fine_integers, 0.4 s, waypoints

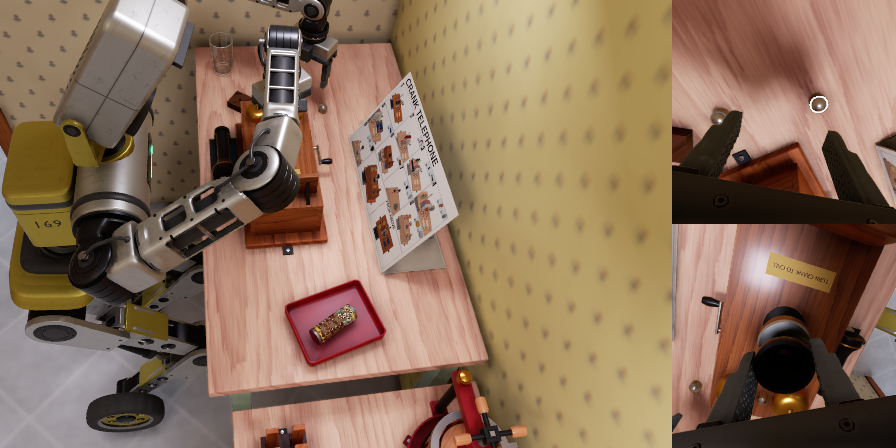R 363 124 937, 0 0 -100, -87 -50 0, 45. L 460 372 841, 0 0 -100, 78 -62 0, 73. Base. Camera 260 -723 1844, 17 54 -83, 98 -15 10
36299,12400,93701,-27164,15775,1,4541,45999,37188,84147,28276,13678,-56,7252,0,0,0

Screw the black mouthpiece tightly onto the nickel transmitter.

36345,12491,93705,-17585,26030,-2,3541,46006,37188,84148,28275,13676,-54,7252,-2,-4,-1
